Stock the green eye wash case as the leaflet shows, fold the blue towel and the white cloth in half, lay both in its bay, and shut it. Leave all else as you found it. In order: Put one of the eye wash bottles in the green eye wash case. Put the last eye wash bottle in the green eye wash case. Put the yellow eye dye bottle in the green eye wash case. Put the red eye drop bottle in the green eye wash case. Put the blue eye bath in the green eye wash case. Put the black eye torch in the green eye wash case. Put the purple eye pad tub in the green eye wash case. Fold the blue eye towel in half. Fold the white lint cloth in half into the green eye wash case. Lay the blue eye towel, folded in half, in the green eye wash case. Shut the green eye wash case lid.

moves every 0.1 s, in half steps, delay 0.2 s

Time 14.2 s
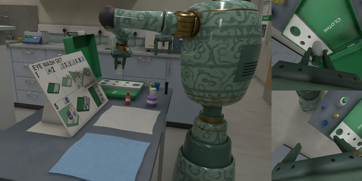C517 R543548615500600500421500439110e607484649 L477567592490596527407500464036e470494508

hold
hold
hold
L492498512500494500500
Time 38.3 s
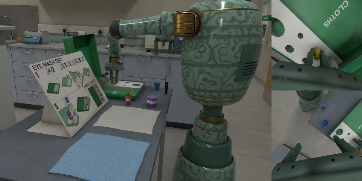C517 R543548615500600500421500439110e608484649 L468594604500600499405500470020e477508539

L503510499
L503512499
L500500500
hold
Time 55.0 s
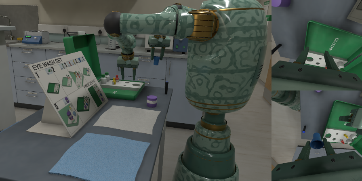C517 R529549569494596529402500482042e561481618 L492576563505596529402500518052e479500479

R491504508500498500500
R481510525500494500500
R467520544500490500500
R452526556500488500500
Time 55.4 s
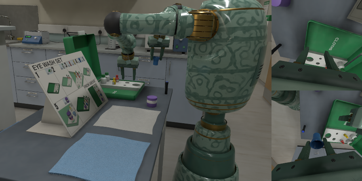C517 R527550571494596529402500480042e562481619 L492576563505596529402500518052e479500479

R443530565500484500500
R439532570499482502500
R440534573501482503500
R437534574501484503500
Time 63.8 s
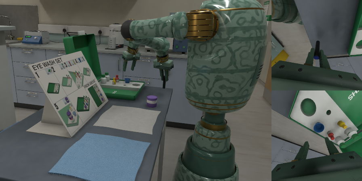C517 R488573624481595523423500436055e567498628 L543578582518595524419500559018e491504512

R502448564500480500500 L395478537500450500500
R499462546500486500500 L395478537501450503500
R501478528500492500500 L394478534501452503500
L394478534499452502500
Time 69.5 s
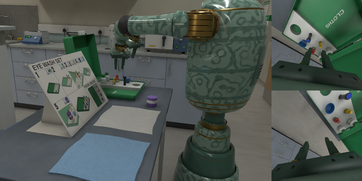C517 R489560638478596518434500425059e573493632 L471566596492595529404500474032e489502510

R530514404495512496500 L448474485
R531514401496514494503 L467482491500502500500
R532516399494514494500 L484492497
R532516399494514494503
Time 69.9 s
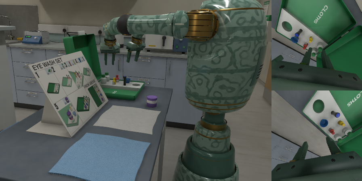C517 R495563619483597518427500431065e572491631 L460560593494595529403501477032e489501510

R532516399493514496500
R532514399493514496504 L503498499
R532516399493514496500
R530516398493514496500
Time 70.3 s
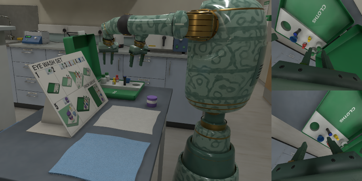C517 R502567598488598515421500439072e567492628 L459560593494595529403500477032e490501510

R530516398494514494500
R531516401493514496506
R532516399491514495500
R530516396491514495503e469530460
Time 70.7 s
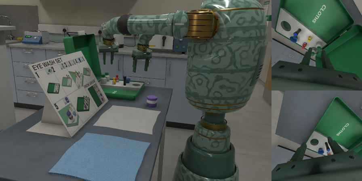C517 R509571576493599511415500448078e561495621 L459560593493595529403500477032e489501510

R530516398493514496500e468532456
R532516399492514497503e471532454
R532516399492514497500e472532451
R529516400492514497503
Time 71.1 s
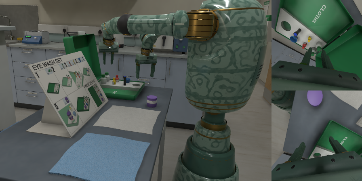C517 R515574555497600506410500457084e554501612 L459560593493595529403500477032e489501510

R528514404492514497500
R526512414494512498500
R521510431494510498500
R514508452496506499500
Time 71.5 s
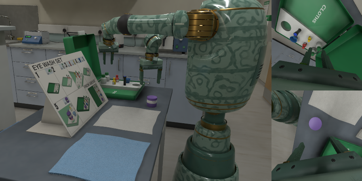C517 R521577535499600502406500467087e549507600 L459560593493595529403500477032e490501510

R508504477
hold
hold
hold
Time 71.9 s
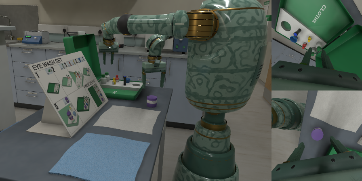C517 R523578528500600500405500469087e547509596 L459560593493595529403500477032e490501510

R501500498
R501510498
R501522498500500500494
R500540500
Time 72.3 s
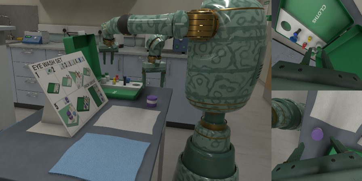C517 R523579528500600500405500469087e547509596 L459560593493595529403500477032e490501510

R501554498500500500494
R499560497
R499558497
R501544498
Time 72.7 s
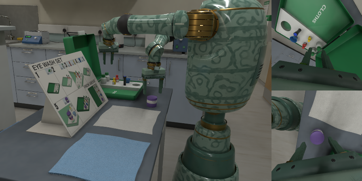C517 R523590528500600500405500469075e548516594 L459560593493595529403500477032e490501510

R501530498497500501500e506528500
R500516500
R500504500500502500497
R500498500502500501497
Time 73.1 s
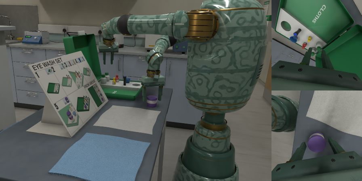C517 R523597528500600499405500469075e549521593 L459560593493595529403500477032e489501510

R502498501500500500476
hold
hold
hold
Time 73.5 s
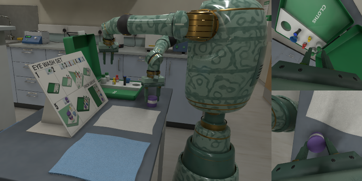C517 R523597528500600499405500470052e549521593 L459560593493595529403500477032e489501510

R501500498500500500495
hold
hold
hold
R500486500
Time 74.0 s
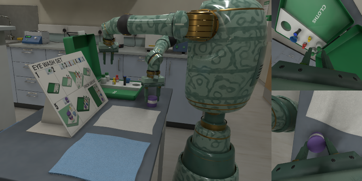C517 R523597528500600499405500470052e549521593 L459560593493595529403500477032e489501510

R499468502
R496448518500506500500 L500498500
R492436535500512500500
R485446565500520500500
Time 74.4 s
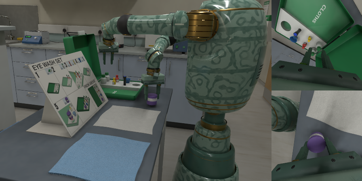C517 R522591529500600499404500471052e549517595 L459560593493595529403500477032e489501510

R479464590500526500500
R474476605500530500500
R473478607500532500500
R475480606502532501500e540490564
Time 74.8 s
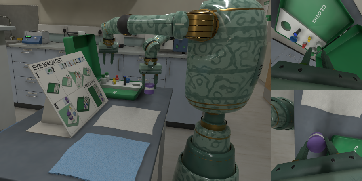C517 R518582546500600499401500488052e553511609 L459560593493595529403500477032e489501510

R475480606502532501500
R475480606500532500500
R474480605500530500500
R474480605500530500500
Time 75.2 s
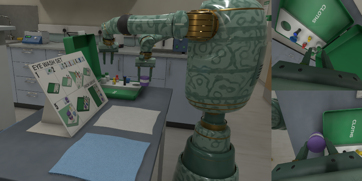C517 R512578569499600499401500512052e562508621 L459560593493595529403500477032e489501510

R474480605500532500500
R474484605502532501500
R476496597502530501500
R481522576502522501500
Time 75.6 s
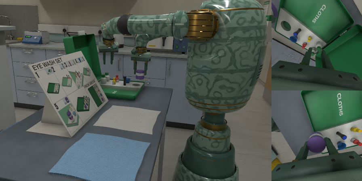C517 R506574591499600499406500534052e568506628 L459560593493595529403500477032e489501510

R487546553500516500500
R494550525
R499538508
R500518500
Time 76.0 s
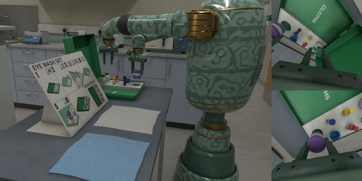C517 R503582603500600499411500546052e569510629 L459560593493595529403500477032e489501510

R501506498
hold
hold
hold
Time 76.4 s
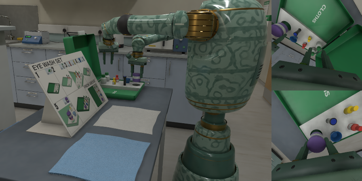C517 R502584603499600499411500546052e569511629 L459560593493595529403500477032e489501510

R501502498
R499508497
R499510496
R499510496
R499510496502500501500
R499512496
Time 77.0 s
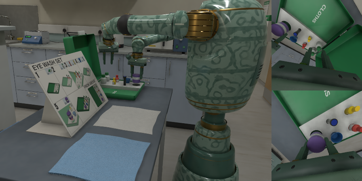C517 R502586603499600499411500546052e569512628 L459560593493595529403500477032e489501510

R499510496
R500508500
R501508503
R503510503
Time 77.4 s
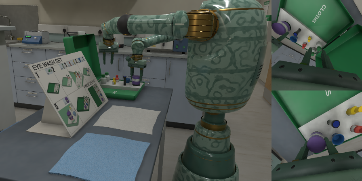C517 R502588602499600500411499546052e568514627 L459560593493595529403500477032e489501510

R506510502
R506508502
R502508501
R500510500
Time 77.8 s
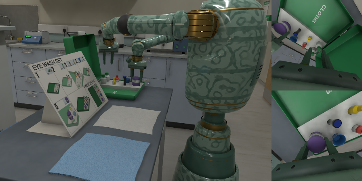C517 R502591603499600500411499546052e569515627 L459560593493595529403500477032e489501510

R499510497
R501510498
R500510500
R500510500
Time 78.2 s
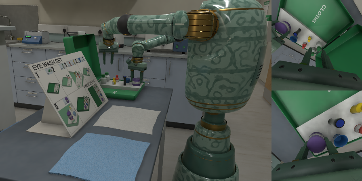C517 R502593603499600500411499546052e568516627 L459560593493595529403500477032e489501510

R501510498
R501510498
R502510501
R500500500
